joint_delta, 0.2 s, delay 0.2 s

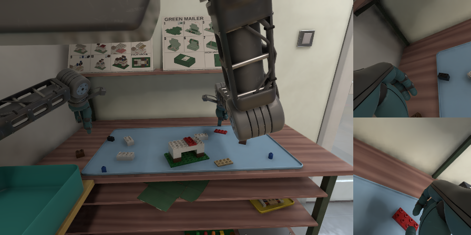R joints 6 19 5 84 9 -56 16, 554 -428 59, 1 1 -100, 94 -35 0, 11, tips 17 28 106, 18 66 107, 7 43 74, -10 40 66. L joints -6 12 -29 118 -23 -86 55, 426 152 127, 0 0 -100, -90 -43 0, 43, tips 15 -18 124, 24 -76 126, 6 -76 125, -10 -40 66. Torso joints 479. Base. Camera -257 -168 399, 94 -5 -34, -6 -100 -3

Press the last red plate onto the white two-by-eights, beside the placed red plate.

R552459516425384501608501t500500500i500499499m500500500r500500499 L500500500500500500500501t500500500i500499500m500500500r500500500 B500500500
